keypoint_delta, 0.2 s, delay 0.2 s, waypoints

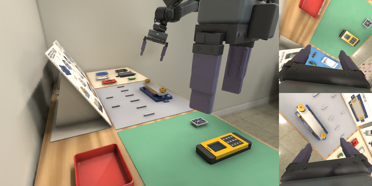R 56 137 898, -32 93 -18, -95 -31 9, 94. L 113 95 240, -6 100 0, 72 4 69, 94. Base. Camera 311, -2 35 94, 100 5 0

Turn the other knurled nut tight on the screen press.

R517489512480500488487481478 L500499500500500500500500500 B500500500
